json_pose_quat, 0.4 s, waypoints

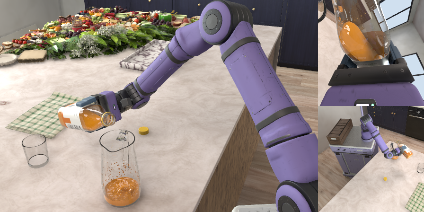R 763 -477 230, 80 60 -4, 21 -21 95, 73. Camera 569 497 792, -2 -88 -48, -100 4 -2
{"arm": {"position": [0.763, -0.477, 0.230], "rotation": [0.210, 0.415, 0.591, 0.659], "gripper": 0.073}}

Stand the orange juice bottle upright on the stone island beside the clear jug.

{"arm": {"position": [0.767, -0.481, 0.218], "rotation": [0.105, 0.500, 0.539, 0.670], "gripper": 0.070}}
